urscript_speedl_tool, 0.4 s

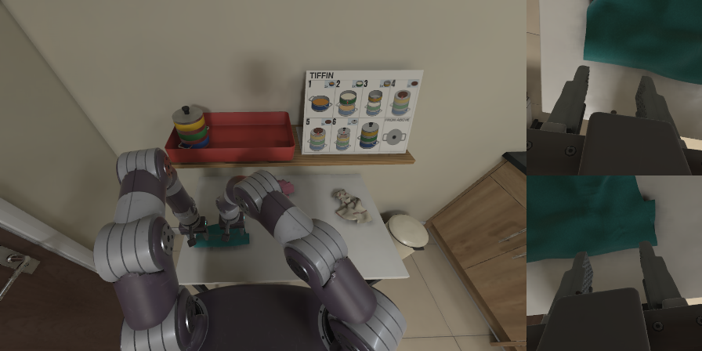R -121 792 383, 1 100 -1, 100 -1 8, 50. L -269 792 361, 0 100 -2, 100 0 9, 50. Base. Head 0 48. Camera 884, 0 74 67, 100 0 0

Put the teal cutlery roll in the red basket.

speedl(in_tool([-0.060, -0.010, 0.021, 0.02, 0.03, 0.00]), a=5) # right
rq_move(120) # right
speedl(in_tool([-0.059, 0.003, 0.022, -0.01, 0.04, 0.00]), a=5) # left
rq_move(120) # left
set_base([0.000, 0.000, 0.000])
set_head([0.00, 0.00])
